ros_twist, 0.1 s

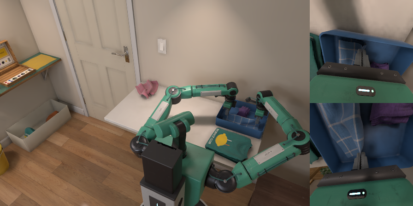R 633 -300 834, -1 0 -100, 100 0 -1, 2. L 634 -101 831, 2 1 -100, 100 -2 2, 2. Base. Camera -670 -326 1952, 66 41 -63, 49 -87 -5

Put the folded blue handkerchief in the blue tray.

right_twist: {linear: {x: 0.091, y: -0.005, z: -0.091}, angular: {x: 0.01, y: 0.05, z: 0.00}}
right_gripper: {position: 0.012}
left_twist: {linear: {x: 0.085, y: 0.003, z: -0.083}, angular: {x: 0.02, y: 0.05, z: 0.00}}
left_gripper: {position: 0.017}
cmd_vel: {linear: {x: 0.000, y: 0.000}, angular: {z: 0.00}}
